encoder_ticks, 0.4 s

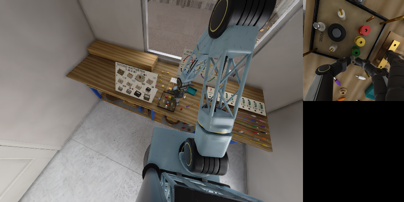R joints -7 40 3 129 -19 6 21, 559 81 807, 9 1 -100, 99 12 9, 10, tips 0 -19 176, 30 100 174, 0 14 178, -30 100 173. Torso joints 529. Base. Camera 5 216 1663, 48 10 -87, 20 -98 0
1973,2498,2083,3521,1832,2119,2283,10,0,-19,176,30,100,174,0,14,178,-30,100,173,529,0,0,2048

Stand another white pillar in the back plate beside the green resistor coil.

1968,2510,2077,3519,1832,2108,2284,0,0,-15,174,30,100,174,0,8,175,-30,100,173,529,0,0,2048
